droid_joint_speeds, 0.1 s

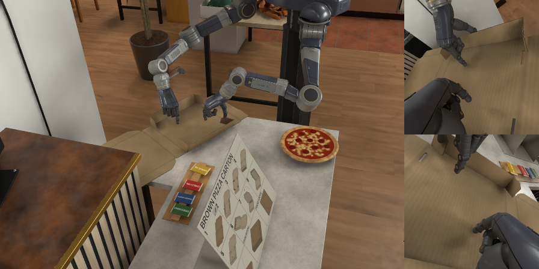R joints 23 68 -74 44 89 -71 -62, 608 -134 24, -5 -14 -99, 23 96 -15, 62, tips 16 -6 123, 15 99 126, 6 44 74, -10 40 66, -21 39 59. L joints 35 53 -81 95 45 -67 10, 500 46 49, 0 7 -100, -73 69 5, 49, tips 15 -4 124, 15 -91 125, 6 -44 74, -10 -41 66, -21 -39 60. Torso joints 519. Base. Camera 1433 1200 1121, -47 -63 -62, -78 63 -5

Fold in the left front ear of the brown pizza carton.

[0.00, 0.00, 0.00, 0.00, 0.00, 0.00, 0.00, 0.51, 0.000, 0.000, 0.000, 0.000, 0.000, 0.000, 0.000, 0.000, 0.000, 0.000, 0.000, 0.000, 0.000, 0.000, 0.000, 0.16, -0.11, -0.10, 0.55, -0.19, -0.30, 0.29, 0.49, 0.000, 0.000, 0.000, 0.000, 0.000, 0.000, 0.000, 0.000, 0.000, 0.000, 0.000, 0.000, 0.000, 0.000, 0.000, 0.001, 0.000, 0.000, 0.00]
